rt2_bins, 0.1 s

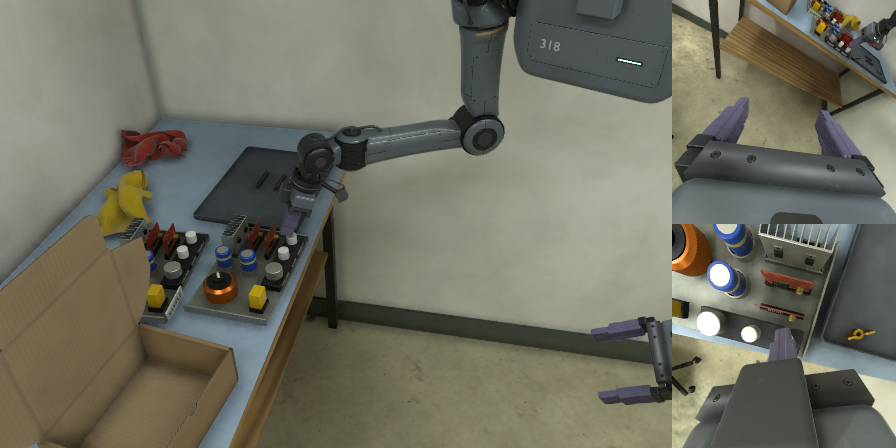R 336 -519 65, 27 -25 -93, -68 -74 0, 0. L 380 208 153, 29 -80 -52, -83 -48 29, 94. Base. Camera 1125 301 921, -61 -52 -60, -63 78 -4

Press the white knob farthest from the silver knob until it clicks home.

0 127 129 125 128 128 128 255 128 128 128 128 128 128 0 128 128 128
